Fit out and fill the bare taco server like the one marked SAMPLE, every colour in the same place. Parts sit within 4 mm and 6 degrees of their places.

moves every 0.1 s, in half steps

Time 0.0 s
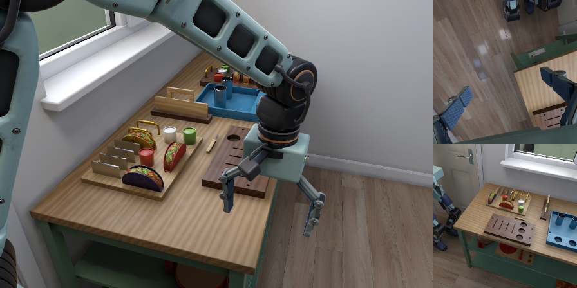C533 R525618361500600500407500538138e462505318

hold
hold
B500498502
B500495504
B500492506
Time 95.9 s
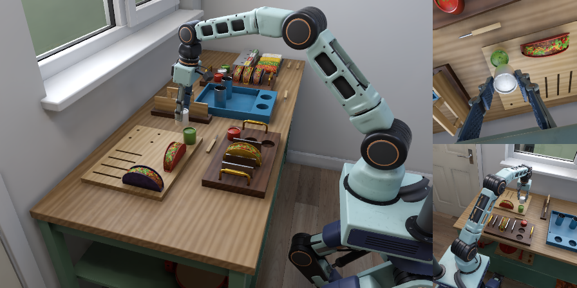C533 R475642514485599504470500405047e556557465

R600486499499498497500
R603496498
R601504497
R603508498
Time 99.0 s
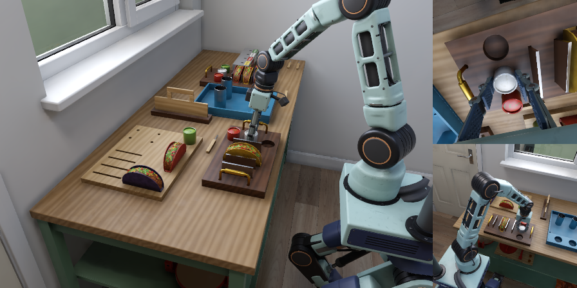C533 R535664514486599504471500404047e587537459

hold
hold
hold
hold
hold
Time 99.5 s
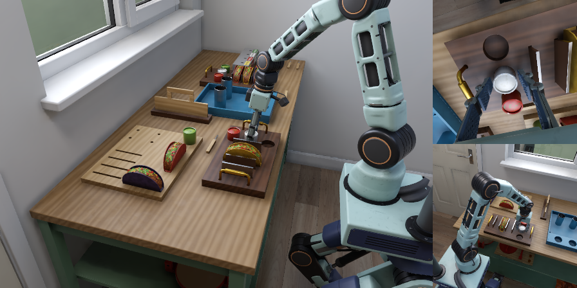C533 R535664514486599504471500404058e587538459

R500490500
R500476500
R493454501
R484438500
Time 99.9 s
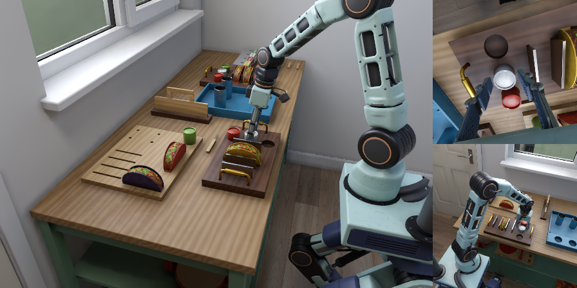C533 R534659514486599504471500404058e589536457

R461432502499500497500
R438436501498500495504
R419452500497500494500
R407466500498502495500
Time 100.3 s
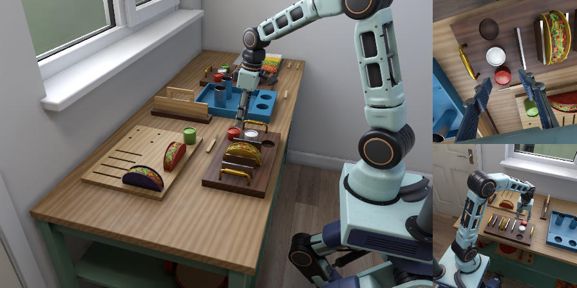C533 R522645513489599503471500404062e585537456

R402482502498502495500
R398492500498500495500
R401500499498500495500
R401502499498502495500
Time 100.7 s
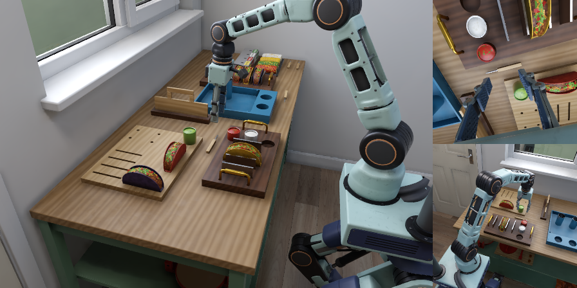C533 R501642513495600501470500404062e571545461

R402510500498502495500
R411518500497500496500
R428526500499500497500
R450530500
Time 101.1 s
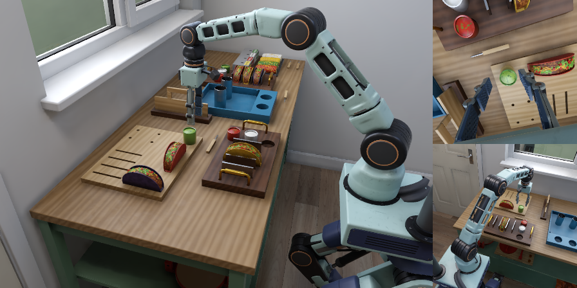C533 R481646513499600499469499405062e555559467

R473526499500500500500
R490518502
R497510501
hold
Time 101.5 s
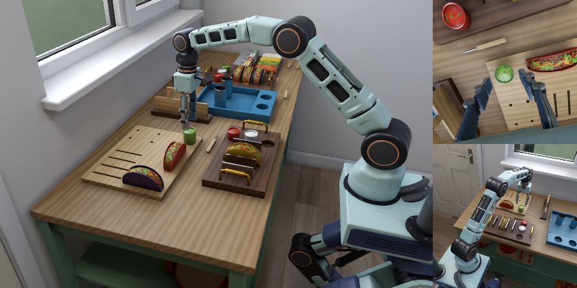C533 R478650513500600499469499405062e551563468

hold
hold
R502506501
R501516503
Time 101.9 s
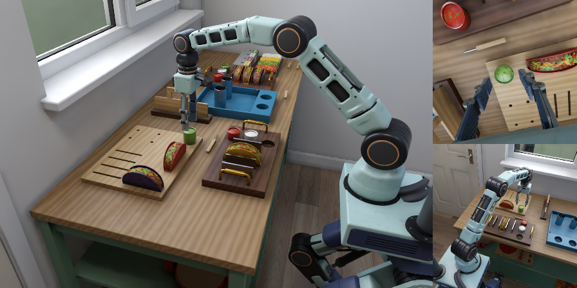C533 R478651513499600499469499405062e551563468

R501530503
R501540503
R500538500
R500532500
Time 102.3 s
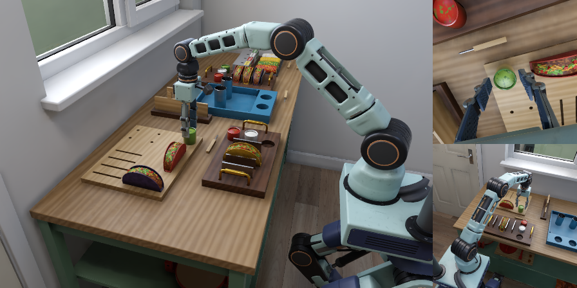C533 R478659513500600499469499405062e550565469

R500522500
R500514500
hold
R500502500
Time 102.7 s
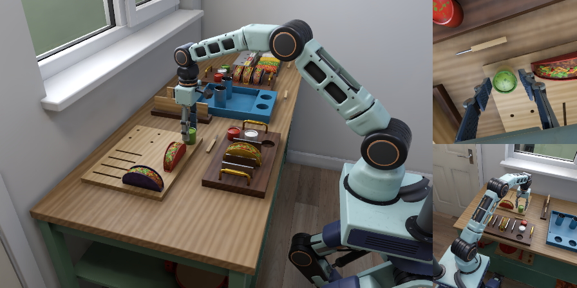C533 R478662513499600499469499405062e550566469

R500500500500500500481
hold
hold
hold
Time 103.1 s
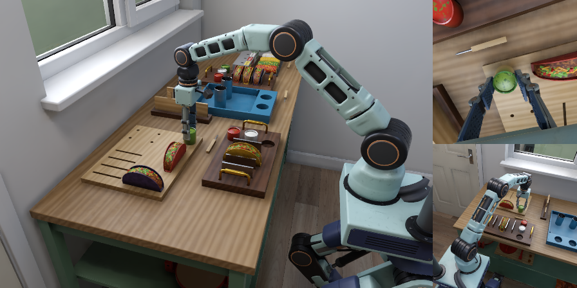C533 R478662513500600499469499405047e550566469

hold
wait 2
R500490500
R505478498
R526462498
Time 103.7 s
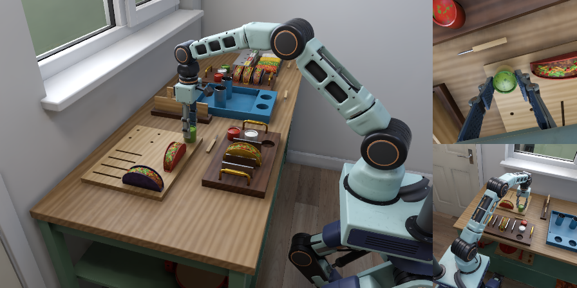C533 R479659513499600499470499405047e550565469

R549454497
R574454497
R590462493500498500500
R599468494
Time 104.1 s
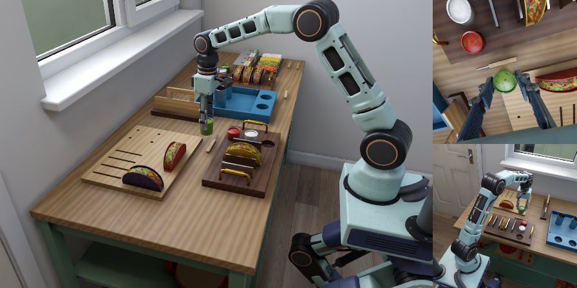C533 R496650512498600500470500405047e562552465

R599472494
R600476495
R601476493
R601480493499498497500
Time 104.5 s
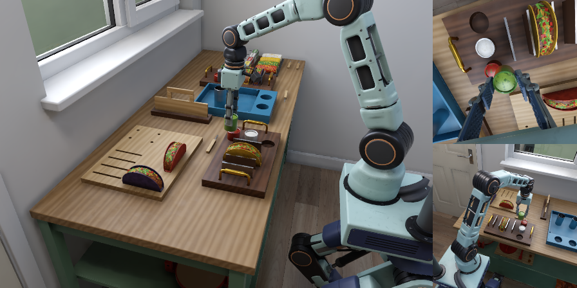C533 R518645511498600500470500404047e578541458

R603484494
R603492494
R600502495
R593522495
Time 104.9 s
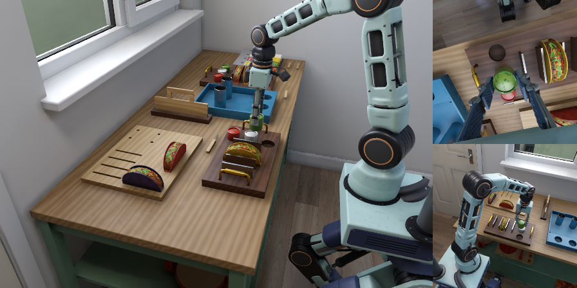C533 R540644510499600500471500404047e591534451

R580542495
R549552497
R526554498
R507542499
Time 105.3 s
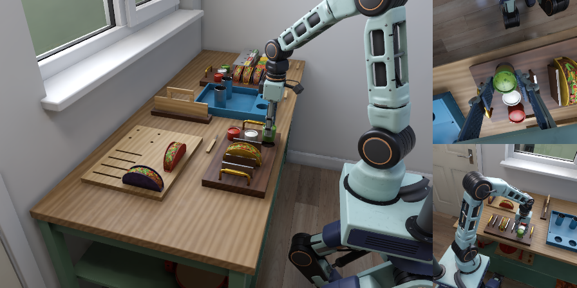C533 R550656509500600500471500404047e593534452

R503526499
R501510498500498500500
R500502500
hold
hold
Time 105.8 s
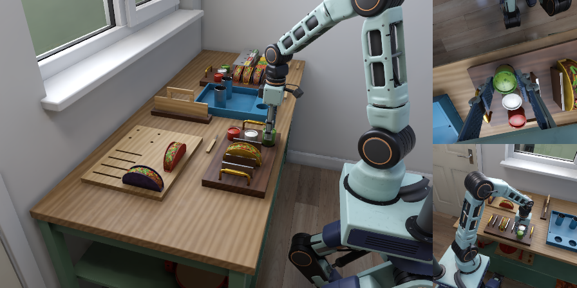C533 R550658509499600500472500404047e592534453

hold
R498500499
R497504501
R499508502
R500510500
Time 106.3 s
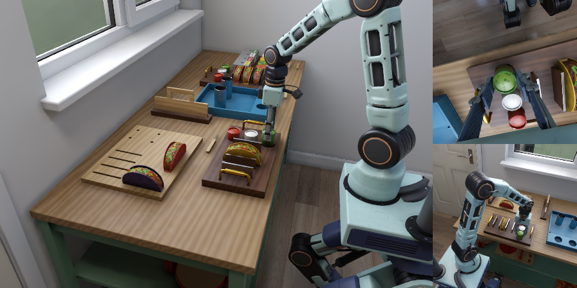C533 R549659510500600500472500404047e591535454

R501510498
R500510500
R500510500
R500510500
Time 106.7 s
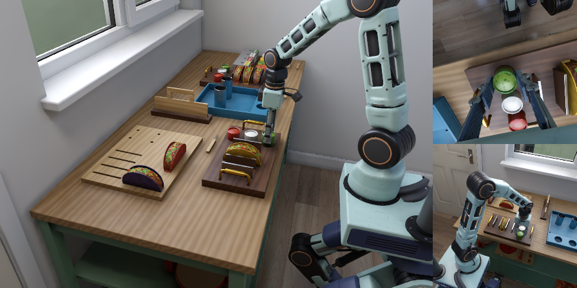C533 R549661509500600500472500404047e590535455

R500512500
R500512500
R500508500
R500504500500500500511
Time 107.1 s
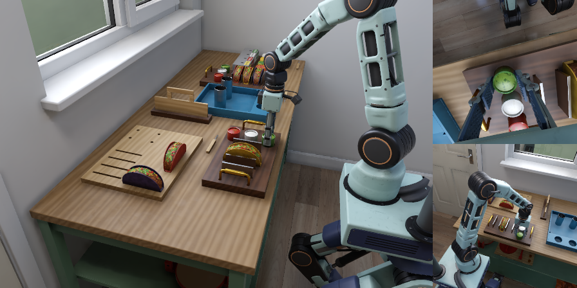C533 R549664509500600500472500404047e589536456

R500502500
hold
hold
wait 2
R500488500
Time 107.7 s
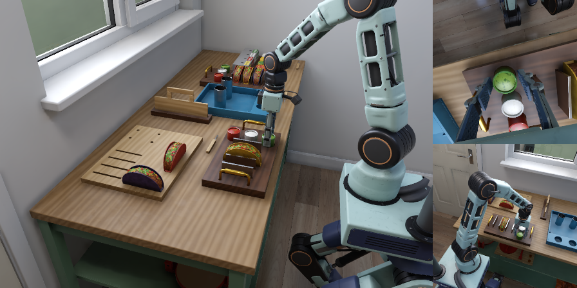C533 R549664509500600500472500404058e589536456

R500474500
R494452499
R482436495
R456432485500502500500
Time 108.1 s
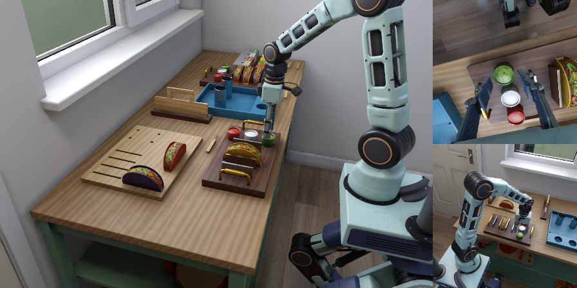C533 R548654509499600500472500404059e592534452

R429442476500502500540
R410460473500500500540
R405478470500500500540
R403492469500502500540
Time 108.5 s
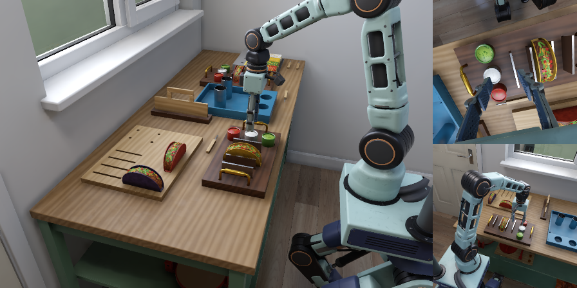C533 R530645503500600500471500404059e588535450

R400498467500502500540
R397502468499500502540
R399506469499500502540
R401508470499502502540
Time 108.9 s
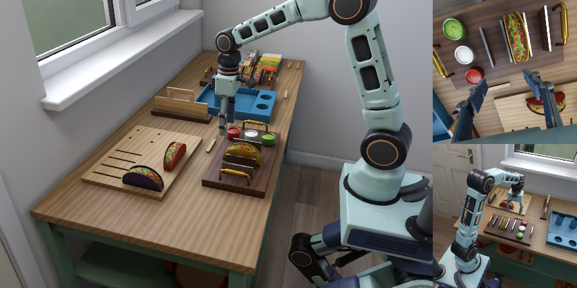C533 R508645496500600500470500405087e576539453

R399510469499502502540
R400510467501500503538
R402512468
R403516469
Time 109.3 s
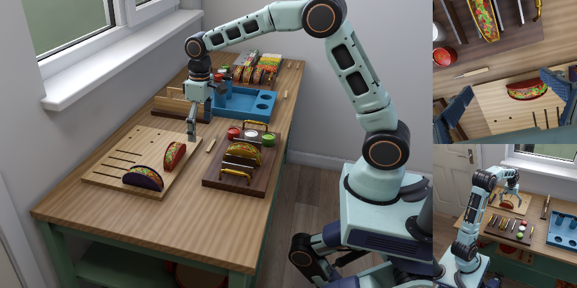C533 R486647488500600500470500405138e562548455

R410522473499502502500
R426526477
R443530483
R469526490
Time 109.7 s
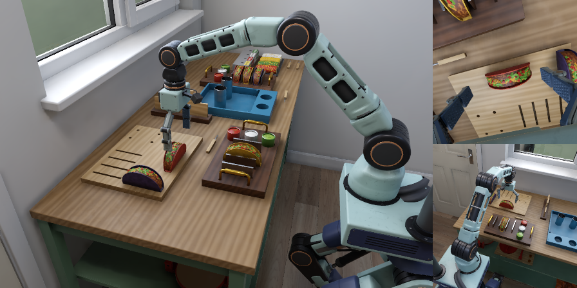C533 R470652483500600499469499405138e549559455

R487520495
R498510499
hold
hold
